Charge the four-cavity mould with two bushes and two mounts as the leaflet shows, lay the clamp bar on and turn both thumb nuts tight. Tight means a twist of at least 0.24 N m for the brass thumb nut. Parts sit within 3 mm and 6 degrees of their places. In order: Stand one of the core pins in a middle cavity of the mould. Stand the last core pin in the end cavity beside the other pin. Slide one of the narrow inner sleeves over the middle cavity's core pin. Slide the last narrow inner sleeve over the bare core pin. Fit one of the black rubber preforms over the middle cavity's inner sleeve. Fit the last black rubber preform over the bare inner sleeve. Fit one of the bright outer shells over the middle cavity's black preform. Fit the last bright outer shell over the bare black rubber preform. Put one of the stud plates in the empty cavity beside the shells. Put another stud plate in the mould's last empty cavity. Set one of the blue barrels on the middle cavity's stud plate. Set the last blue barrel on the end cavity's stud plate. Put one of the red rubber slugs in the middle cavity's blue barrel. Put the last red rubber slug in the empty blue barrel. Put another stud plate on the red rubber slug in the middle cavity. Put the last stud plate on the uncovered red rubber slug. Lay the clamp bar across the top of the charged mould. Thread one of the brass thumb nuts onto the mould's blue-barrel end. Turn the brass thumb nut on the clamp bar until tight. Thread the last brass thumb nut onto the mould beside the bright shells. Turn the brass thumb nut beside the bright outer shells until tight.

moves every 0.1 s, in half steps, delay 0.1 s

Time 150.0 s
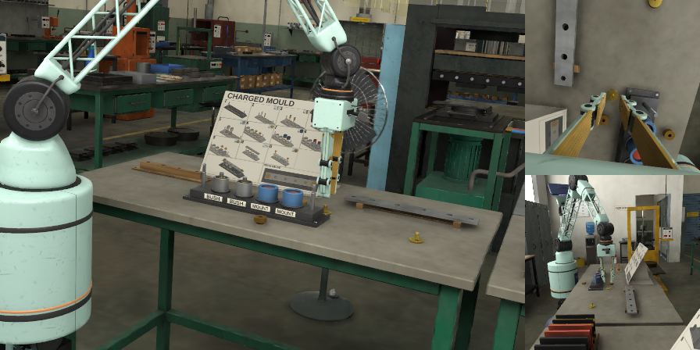C513 R550603660500600500456500410035e472432640

R498538500
R500548500
R500540500
R500530500
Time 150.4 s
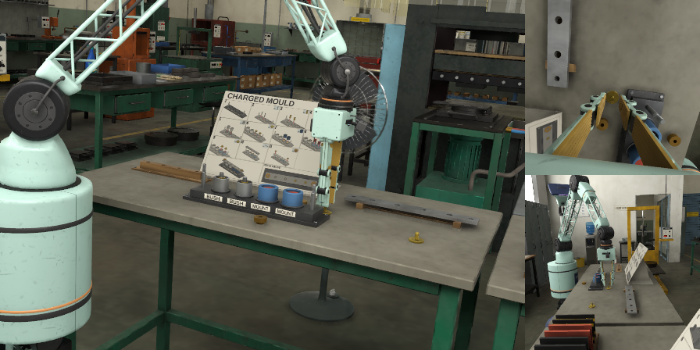C513 R549610660500600500456500410035e475435640

R500520500
hold
R500504500
hold
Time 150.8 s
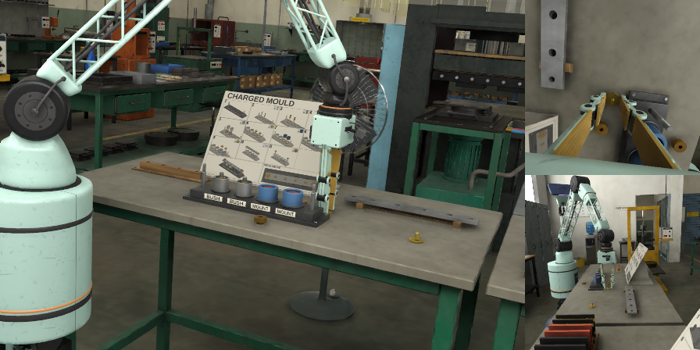C513 R550614660500600500456500410035e478437641

R500500500500500498465
hold
R500500500500500500500
hold
hold
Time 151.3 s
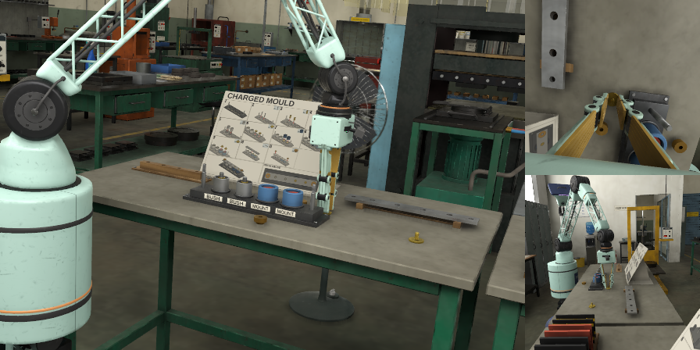C513 R550614660501600500456500410016e478437641

hold
hold
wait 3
R500492500
R500482500
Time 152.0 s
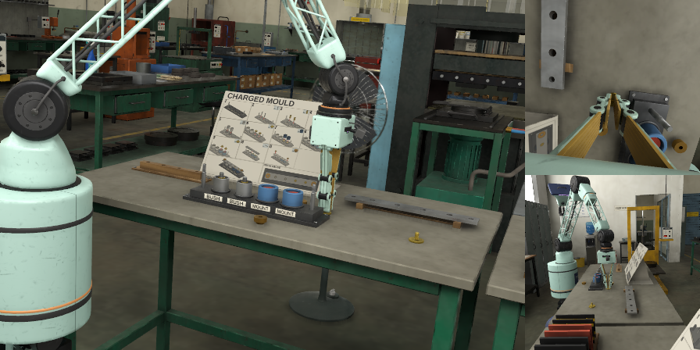C513 R550614660500600500456500410008e478437641

R496464502
R492450503
R481436506
R469434507
